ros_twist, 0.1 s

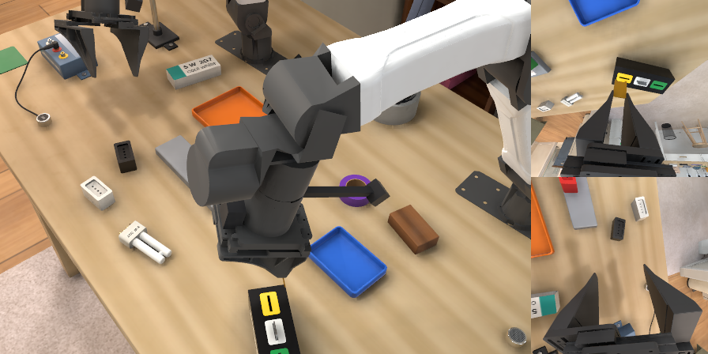R 377 -310 918, 41 30 -86, 91 -9 40, 75. L 450 155 912, 21 -15 -97, 55 83 -1, 20. Camera 726 409 1473, -47 -49 -73, -72 70 0

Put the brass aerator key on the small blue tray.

right_twist: {linear: {x: 0.000, y: 0.000, z: 0.000}, angular: {x: 0.00, y: 0.00, z: 0.00}}
right_gripper: {position: 0.075}
left_twist: {linear: {x: -0.254, y: 0.026, z: -0.021}, angular: {x: 0.52, y: 0.85, z: 0.01}}
left_gripper: {position: 0.010}
